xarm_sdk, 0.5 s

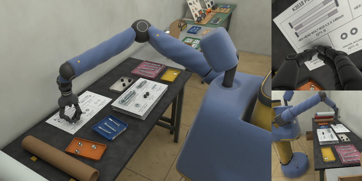R 788 309 30, 1 3 -100, -38 -93 -3, 1, tips 0 -12 176, 15 10 178, -15 13 178. Base. Camera -156 815 881, 55 -63 -55, -77 -64 -2
arm.set_servo_cartesian([788.2, 308.5, 29.9, -178.2, 0.1, -22.1])
arm.set_gripper_position(6)
arm.move_thumb(0.0, -12.0, 176.2)
arm.move_index(15.2, 9.9, 177.8)
arm.move_middle(-15.2, 13.2, 177.7)
base.move(0.0, 0.0, 0.0)

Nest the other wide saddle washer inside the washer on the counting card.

arm.set_servo_cartesian([788.5, 307.9, 29.6, -178.2, 0.1, -22.1])
arm.set_gripper_position(72)
arm.move_thumb(0.0, -19.0, 176.7)
arm.move_index(15.2, 17.6, 178.3)
arm.move_middle(-15.2, 16.8, 178.1)
